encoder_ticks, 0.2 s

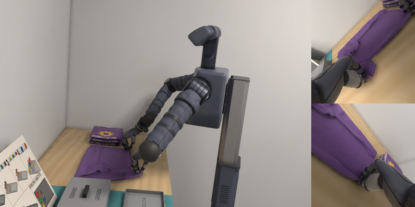R joints 71 44 -118 111 14 -54 83, 469 -170 817, 3 -14 -99, 95 33 -1, 0, tips 15 38 125, 21 53 126, 5 51 127, -13 47 122, -28 49 109. L joints 31 42 -92 130 -7 -90 96, 314 117 821, -1 0 -100, -100 -9 1, 0, tips 13 -38 125, 19 -52 126, 4 -53 125, -12 -47 122, -28 -49 109. Torso joints 773. Base. Camera -98 1748 1536, 21 -95 -21, -97 -24 9
2857,2551,705,3307,2210,1432,2989,0,15,38,125,21,53,126,5,51,127,-13,47,122,-28,49,109,2396,2530,1000,3522,1967,1022,3140,0,13,-38,125,19,-52,126,4,-53,125,-12,-47,122,-28,-49,109,773,0,0,2048

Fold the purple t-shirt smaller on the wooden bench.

2879,2537,700,3314,2260,1404,2960,0,18,62,116,20,41,121,5,43,122,-13,47,122,-27,49,109,2410,2542,1025,3558,2016,1004,3121,0,17,-62,116,19,-38,120,5,-47,123,-12,-47,121,-28,-49,109,773,0,0,2048
